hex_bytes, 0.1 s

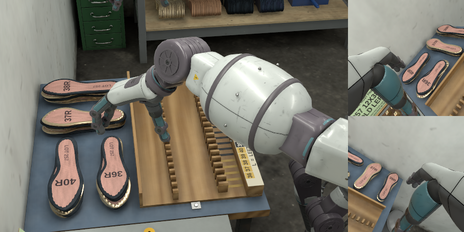R -93 706 1313, 0 100 0, -99 0 -12, 119, tips 21 -14 152, 30 130 154, 6 130 155. L -85 750 817, 0 100 0, 96 0 -27, 119, tips 21 14 152, 30 -130 154, 6 -130 154. Base. Camera 993, 0 66 75, 100 -1 0

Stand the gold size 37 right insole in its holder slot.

80080080080080080000080080080080080080080080080082F8378218087E58E6000800800800800800800800800800800800800
